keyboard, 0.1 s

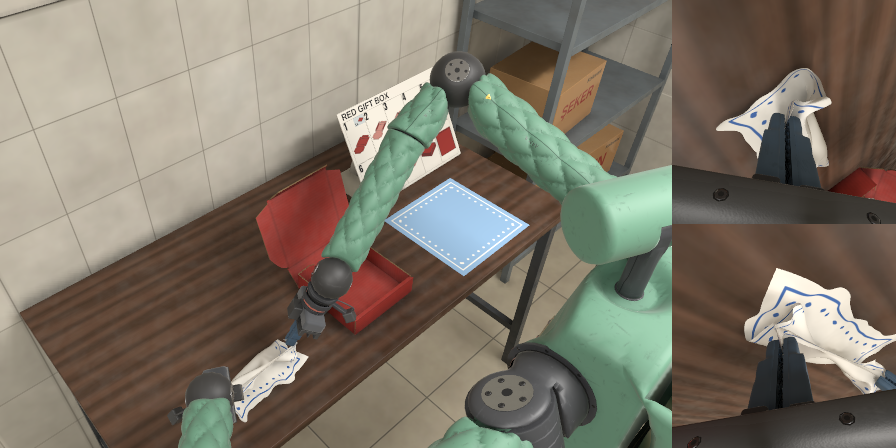R -107 1150 864, -46 88 -10, 15 -4 -99, 2. L -238 1161 720, -3 85 53, -20 -52 83, 2. Base. Camera 1214, 0 68 74, 100 0 0

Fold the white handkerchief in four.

R> a4 r6 w3 k1 e2 l1 x1 L> a3 r4 w3 k1 q2 l1 x2
